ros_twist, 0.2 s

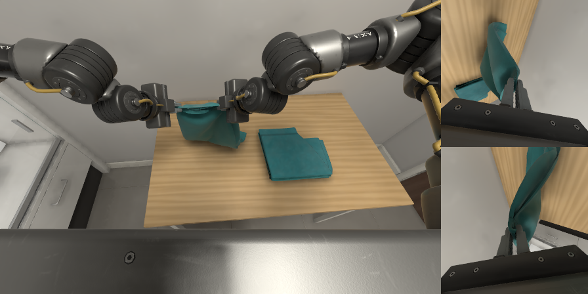R 530 -2 354, 58 44 -68, -74 -6 -67, 9. L 517 138 355, 65 -34 -69, 74 6 67, 6. Base. Head 0 58. Camera 120 0 755, 53 0 -85, 0 -100 0

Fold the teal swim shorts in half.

right_twist: {linear: {x: -0.106, y: -0.014, z: -0.087}, angular: {x: -0.01, y: 0.18, z: 0.00}}
right_gripper: {position: 0.005}
left_twist: {linear: {x: -0.105, y: -0.015, z: -0.084}, angular: {x: -0.01, y: 0.21, z: 0.00}}
left_gripper: {position: 0.006}
cmd_vel: {linear: {x: 0.000, y: 0.000}, angular: {z: 0.00}}
head: {pan: 0.00, tilt: 0.00}
